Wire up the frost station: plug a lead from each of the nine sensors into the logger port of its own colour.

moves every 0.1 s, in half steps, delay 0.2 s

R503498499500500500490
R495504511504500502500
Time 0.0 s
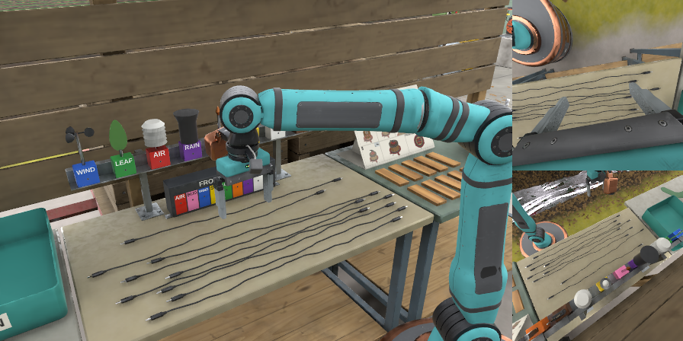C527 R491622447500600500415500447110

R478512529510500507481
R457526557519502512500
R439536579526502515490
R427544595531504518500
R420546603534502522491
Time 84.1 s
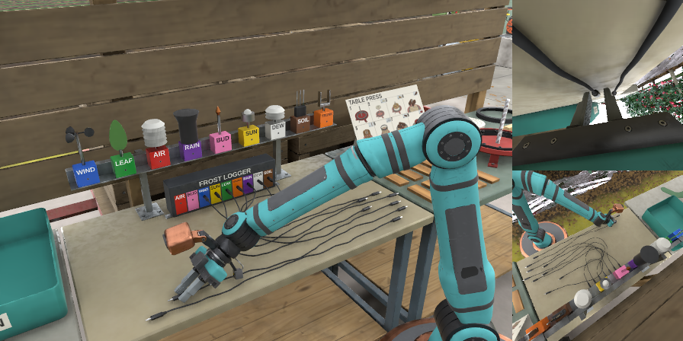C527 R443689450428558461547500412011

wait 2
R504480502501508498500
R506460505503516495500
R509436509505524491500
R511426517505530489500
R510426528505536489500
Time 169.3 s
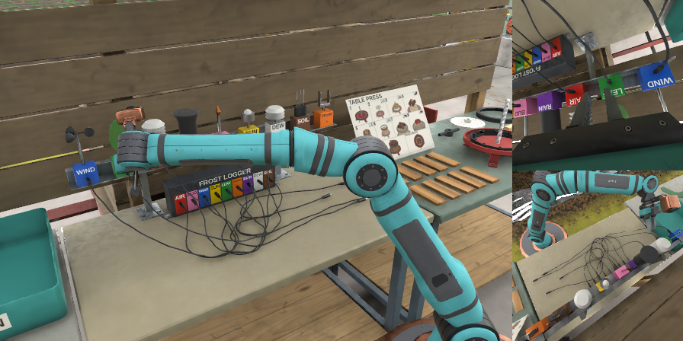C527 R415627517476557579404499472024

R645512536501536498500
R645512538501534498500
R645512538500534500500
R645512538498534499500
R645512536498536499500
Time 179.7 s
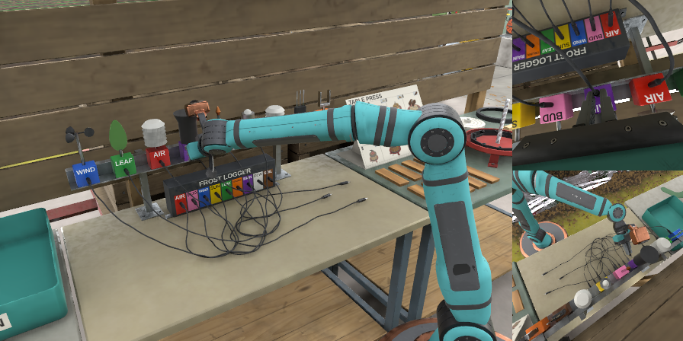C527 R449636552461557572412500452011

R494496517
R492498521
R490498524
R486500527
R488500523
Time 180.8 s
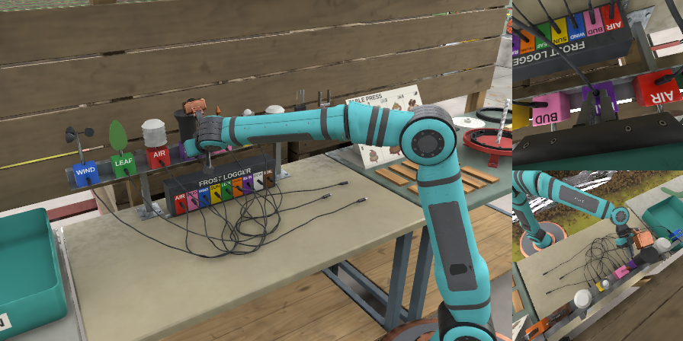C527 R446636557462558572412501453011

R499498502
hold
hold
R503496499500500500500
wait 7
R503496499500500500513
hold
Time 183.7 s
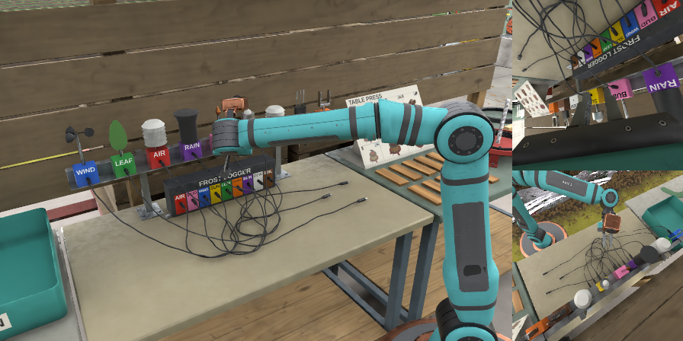C527 R487631542508557582400500510024

R631524511498548499500
R630530513498548499500
R630536517498548499500
R629544523499546497500
R626552531499546497500
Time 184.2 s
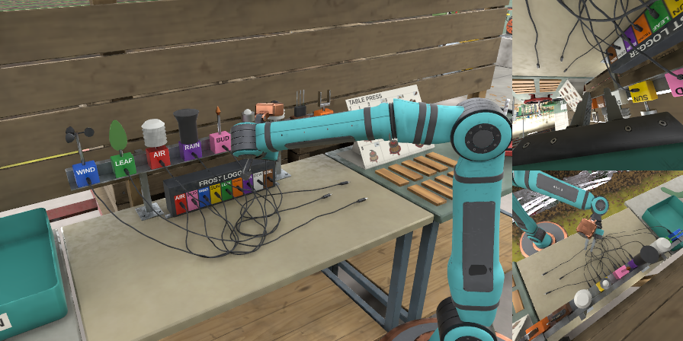C527 R514637545534558574410499543024

R620560537499544497500
R612566544500542500500
R602574550500536500500
R593580556500532500500
R583588562498528499500
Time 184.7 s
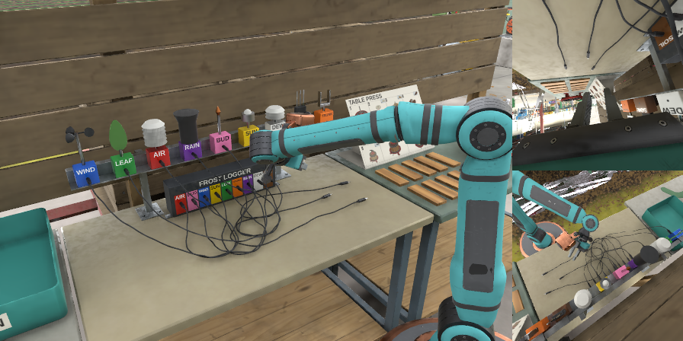C527 R539650553556557560427499568024

R572590566498526499500
R560590567500522500500
R551584562500518500500
R539566551500512500500
R528548537500510500500
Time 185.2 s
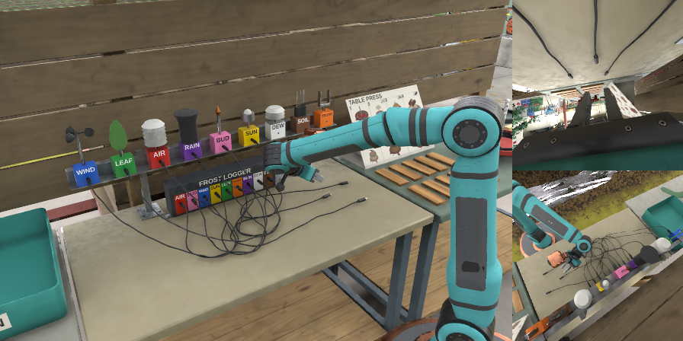C527 R553669567566557549441500581024

R517524520
hold
hold
hold
hold
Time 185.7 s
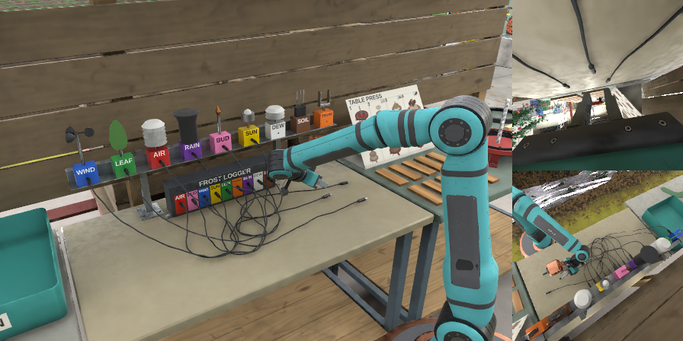C527 R557676572568557546444500583024

R507516504
R514536507500502500500
R521556511
R521560511500504500500
R517552506
R510538503
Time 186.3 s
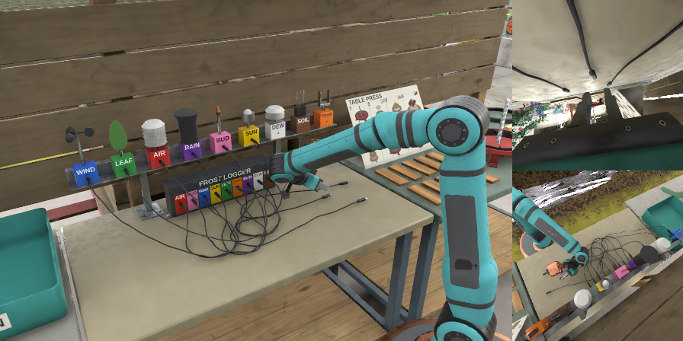C527 R559682574569557545445500584024

R504524500
R503512499
hold
hold
R503498499500500500477
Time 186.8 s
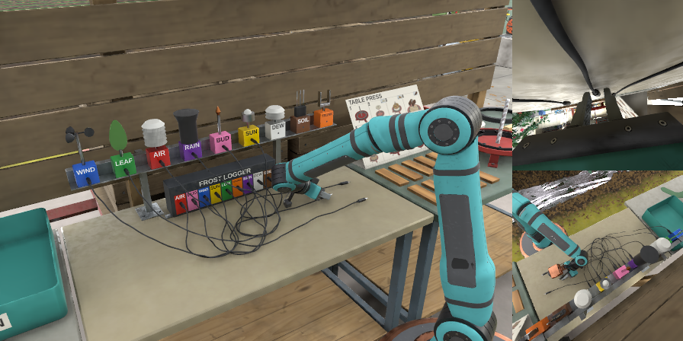C527 R560690574569557544446500584024

hold
hold
hold
hold
hold
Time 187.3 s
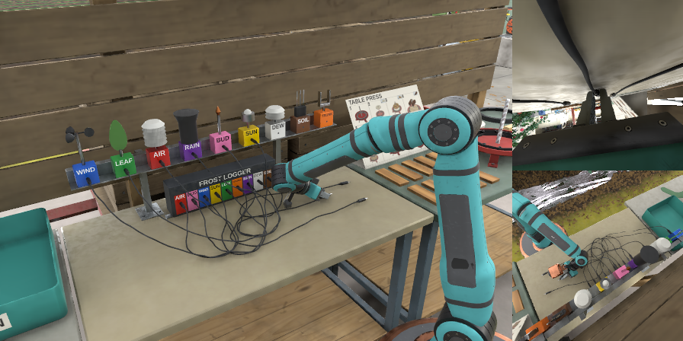C527 R560689574569557544446500584011

R497474496499492502500
R494448495499482502500
R488412489500470500500
R485390486502460501500
R483380485502454501500
R483378485502452501500
R485386486500452500500
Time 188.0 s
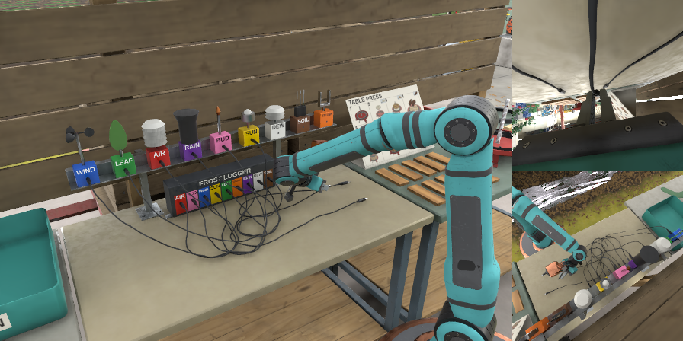C527 R558675573560557556432500573011

R483392485500452500500
R483400485500452500500
R485406486502452501500
R482414486502452501500
R479420489501452503500
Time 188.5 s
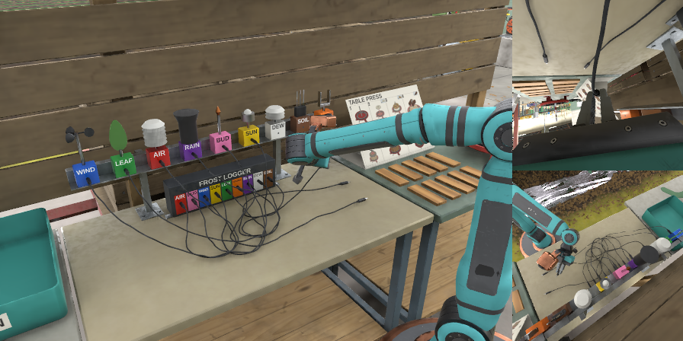C527 R554652569537558573410501544011

R471428494501452503500
R466434501499452502500
R458444508500452500500
R450452515502452501500
R442466526502452501500
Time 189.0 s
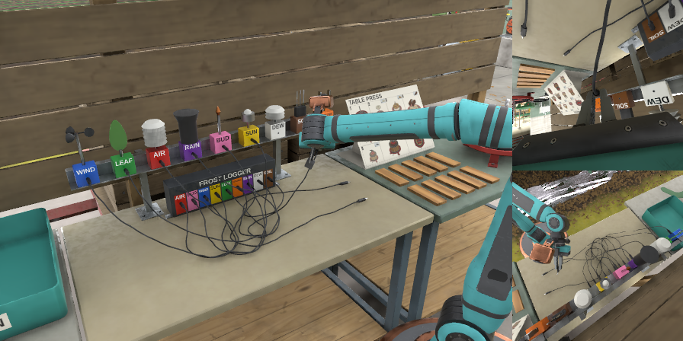C527 R548636568509558581401500510011

R436476537501454503500
R432490553499454502500
R432504567499456502500
R435518579499458502500
R439524584501464503500
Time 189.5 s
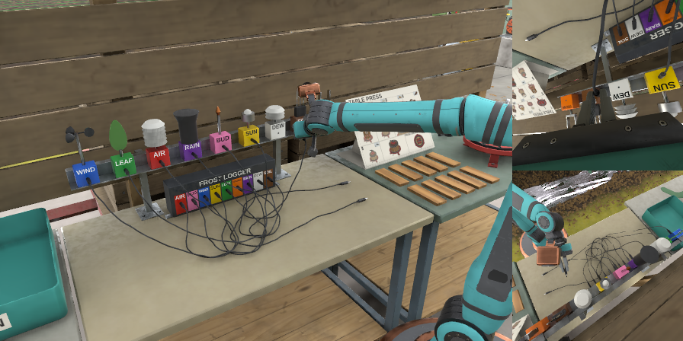C527 R535630575480558579403501476011

R453526575501470503500
R466520559502478501500
R482512536
hold
hold
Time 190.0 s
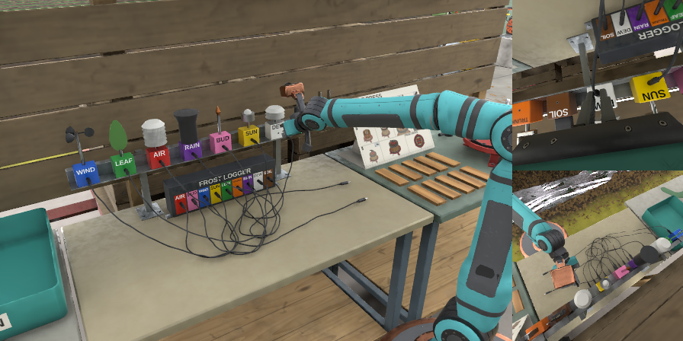C527 R523635591462557572412500453011

hold
R499498502
R497498505
R495498511
R495498515
R492498521
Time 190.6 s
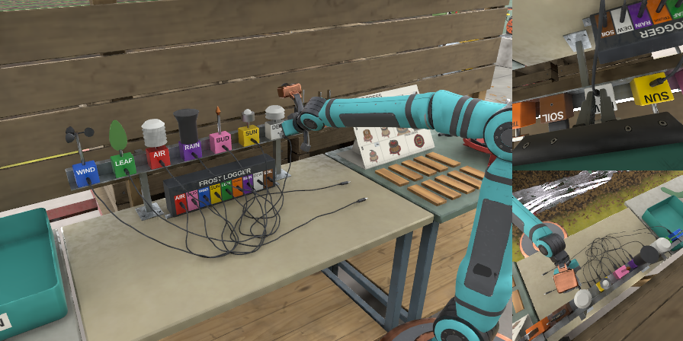C527 R522636593461557572412500453011

R487500525
R487502525
R488502523
R490502520
R492502516
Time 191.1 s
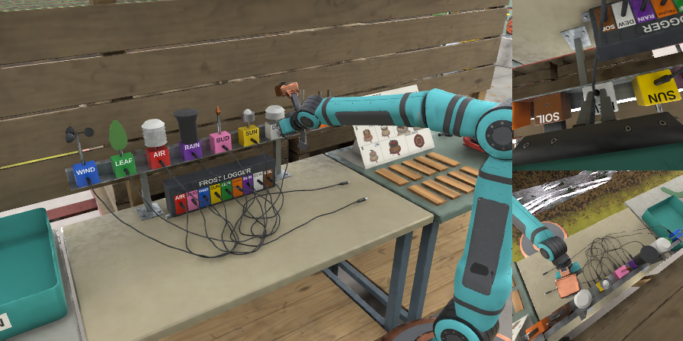C527 R520636597462558572412500453011

R495500511
R498500504
R499498502
hold
hold
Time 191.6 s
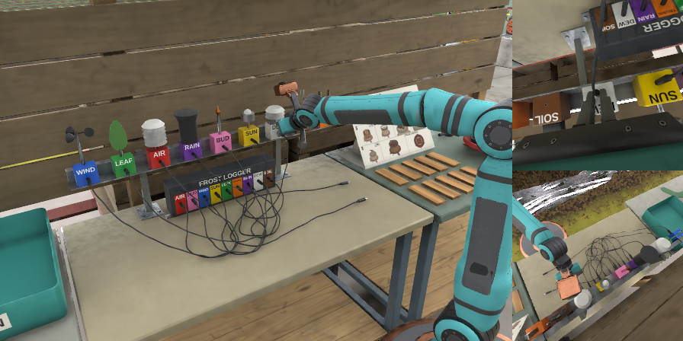C527 R520636597462558572412500453011

R503496499500500500500
hold
hold
hold
hold
